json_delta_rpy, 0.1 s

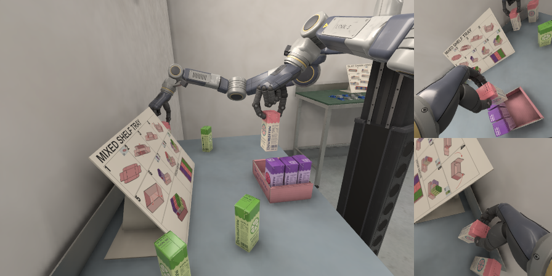R 632 -473 1043, 0 0 -100, 95 32 0, 34, tips 15 19 124, 24 68 125, 6 69 125, -9 40 59, -21 39 54. L 373 -67 1134, 0 0 -100, -95 31 0, 34, tips 14 -19 125, 24 -68 126, 6 -67 125, -10 -43 56, -22 -42 51. Base. Camera 754 389 1293, -34 -87 -37, -92 39 -7

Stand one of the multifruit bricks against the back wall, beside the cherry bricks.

{"right": {"position": {"x": -10.1, "y": 10.5, "z": 20.0}, "rotation": {"roll": 0.0, "pitch": 0.0, "yaw": 3.3}, "grip": 0.20}, "left": {"position": {"x": -0.1, "y": -0.3, "z": 0.3}, "grip": 0.20}}
